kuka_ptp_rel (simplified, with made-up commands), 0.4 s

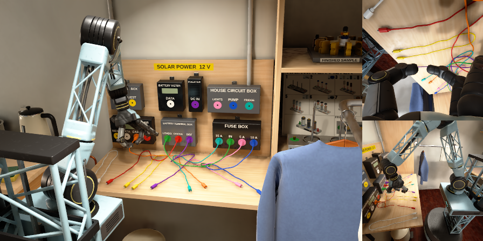R joints 17 23 35 115 -31 60 56, 590 48 147, -8 -27 -96, 94 -33 1, 18, tips 0 -22 158, 30 123 159, 0 20 160, -30 122 159. Torso joints 461. Base. Camera -755 -720 836, 87 34 -35, 35 -94 -5

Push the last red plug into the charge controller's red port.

PTP_REL {A1 -3.43, A2 1.30, A3 -3.49, A4 -0.67, A5 7.71, A6 2.06, A7 24.22}
GRIP(18.3)
